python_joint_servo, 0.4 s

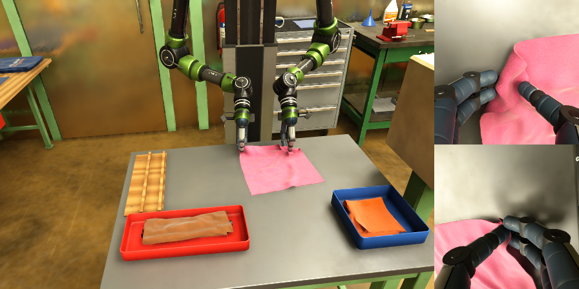R joints -59 -24 106 -60 -62 -97, 334 -48 875, 34 -2 -94, -94 6 -34, 0, tips 0 -4 146, 12 5 146, -12 5 148. L joints -39 -33 114 -49 -47 -113, 327 132 878, 25 2 -97, 97 8 25, 24, tips 0 22 146, 12 -19 147, -12 -20 147. Torso joints 762. Base. Camera 1372 -87 1560, -84 -5 -54, -3 100 -4
right.servo_j([-1.022, -0.427, 1.852, -1.054, -1.075, -1.692])
right.gripper.move(0.000)
right.move_thumb(0.000, -0.004, 0.146)
right.move_index(0.012, 0.005, 0.146)
right.move_middle(-0.012, 0.005, 0.148)
left.servo_j([-0.676, -0.579, 1.986, -0.863, -0.827, -1.967])
left.gripper.move(0.024)
left.move_thumb(0.000, 0.022, 0.146)
left.move_index(0.012, -0.019, 0.147)
left.move_middle(-0.012, -0.020, 0.147)
torso.move(0.762)
base.move(0.000, 0.000, 0.000)

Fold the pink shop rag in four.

right.move_thumb(0.000, 0.021, 0.131)
right.move_index(0.012, -0.014, 0.137)
right.move_middle(-0.012, -0.016, 0.137)
left.servo_j([-0.584, -0.573, 2.058, -0.629, -0.886, -2.222])
left.gripper.move(0.040)
left.move_thumb(0.000, 0.029, 0.146)
left.move_index(0.012, -0.028, 0.147)
left.move_middle(-0.012, -0.028, 0.147)
